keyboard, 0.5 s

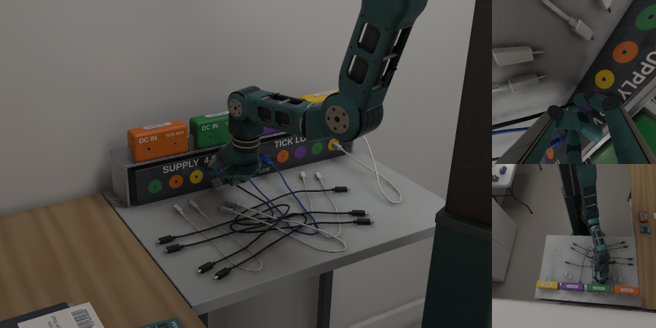R -47 702 1411, -33 74 58, -36 -67 65, 15, tips 0 29 107, 8 4 148, -8 5 148. Base. Camera 1563, 0 43 90, 100 0 0

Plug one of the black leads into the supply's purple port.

> d2 f1 s3 z5 thumb 0 0 1
